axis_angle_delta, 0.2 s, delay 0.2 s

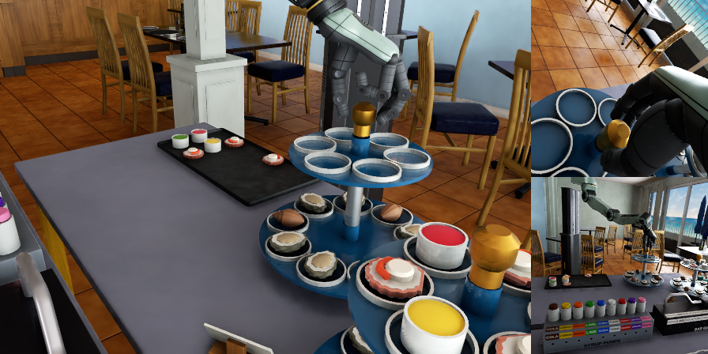R 724 -255 299, 1 0 -100, 36 93 0, 44, tips 19 24 148, 31 88 150, 8 88 150, -14 49 80. Base. Camera 1436 -491 517, -90 9 -43, 10 100 1

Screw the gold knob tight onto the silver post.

position: 0.0 0.0 0.0; rotation: 0.01 0.34 -0.94 1.4; gripper: 3.9; thumb: 0.0 0.3 0.0; index: 0.0 -0.5 -0.1; middle: 0.0 -0.4 0.0; ring: 0.0 0.0 0.0
base: 0.0 0.0 0.0
